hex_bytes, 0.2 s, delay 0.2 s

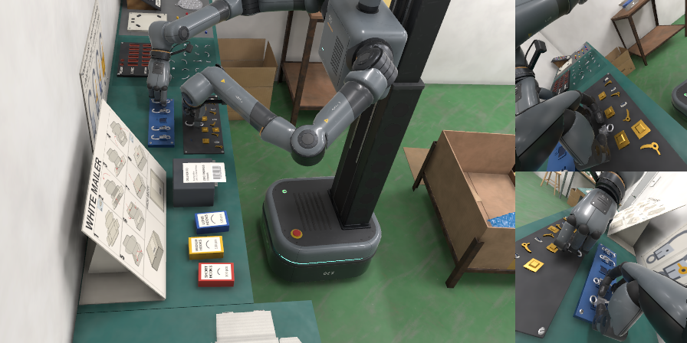R -208 1018 1355, 0 100 2, -7 2 -100, 5, tips 17 31 108, 25 59 109, 6 45 63, -14 42 56. L -89 1024 1268, -1 100 -2, 18 -2 -98, 9, tips 17 -28 108, 25 -64 109, 6 -44 75, -13 -40 67. Camera 1040, 7 69 72, 99 -11 0

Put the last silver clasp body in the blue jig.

8038028218008007F2FFF8008008008008008008008008008008008007FE7FF82A800800800E76800800800800800800800800800800800800
